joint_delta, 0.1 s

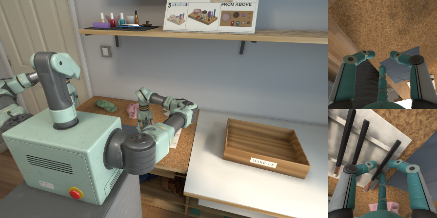R joints 84 19 -86 91 -133 113 125, 512 -53 26, 0 0 -100, 0 100 0, 32, tips 0 -24 147, 21 12 146, -21 12 146. L joints 100 66 -81 109 -129 134 -4, 429 370 171, 1 0 -100, 100 -1 1, 40, tips 0 28 147, 24 -14 146, -24 -14 146. Torso joints 267. Base. Camera -337 -390 666, 85 22 -47, 26 -97 1

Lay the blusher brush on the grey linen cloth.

R500500500500500500500491t500505500i497498500m503499500 Lt500500501i500500500m500500500
